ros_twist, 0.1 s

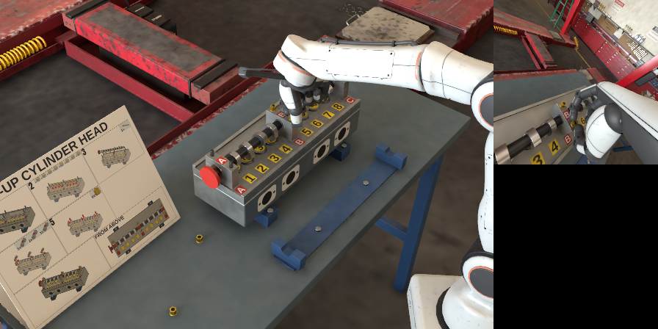R 453 -413 188, -1 -1 -100, -12 -99 1, 0, tips 13 54 154, 36 74 155, 9 63 98, -14 59 87, -31 57 79. Base. Camera 478 805 1178, 5 -73 -68, -100 -7 0

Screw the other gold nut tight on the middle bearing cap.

twist: {linear: {x: 0.000, y: 0.000, z: 0.000}, angular: {x: 0.00, y: 0.00, z: 0.00}}
gripper: {position: 0.000}
thumb: {thumb_x: 0.000, thumb_y: 0.000, thumb_z: 0.000}
index: {index_x: 0.000, index_y: 0.000, index_z: 0.000}
middle: {middle_x: 0.000, middle_y: 0.000, middle_z: 0.000}
ring: {ring_x: 0.000, ring_y: 0.000, ring_z: 0.000}
little: {little_x: 0.000, little_y: 0.000, little_z: 0.000}
cmd_vel: {linear: {x: 0.000, y: 0.000}, angular: {z: 0.00}}
